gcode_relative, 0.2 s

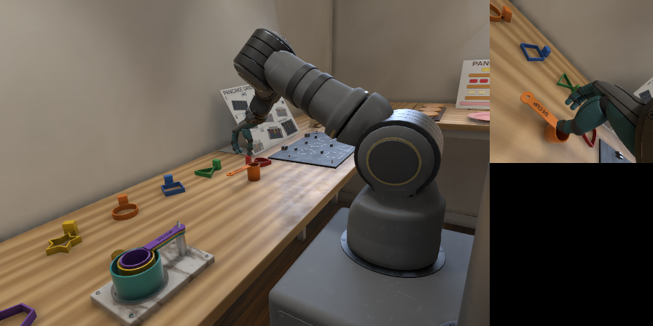R 548 -278 969, 0 -1 -100, 99 -13 0, 31, tips 13 17 105, 20 61 106, 5 61 105. Base. Camera -19 465 1254, 57 -75 -33, -81 -58 -7

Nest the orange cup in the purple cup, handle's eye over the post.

G91 G1 X-0.9 Y0.5 Z-19.1 A0.0 B0.0 C0.0 S31.2
